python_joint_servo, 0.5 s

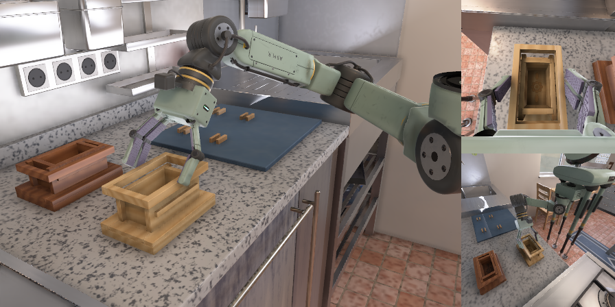R joints 51 89 -67 116 -68 74 -24, 655 185 93, 5 63 -78, 100 0 6, 94. Torso joints 591. Base. Camera 254 624 375, 47 -79 -40, -86 -51 -1
arm.servo_j([0.892, 1.554, -1.169, 2.020, -1.183, 1.293, -0.420])
arm.gripper.move(0.094)
torso.move(0.591)
base.move(0.000, 0.000, 0.000)

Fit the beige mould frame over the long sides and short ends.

arm.servo_j([0.895, 1.553, -1.179, 2.028, -1.196, 1.287, -0.414])
arm.gripper.move(0.084)
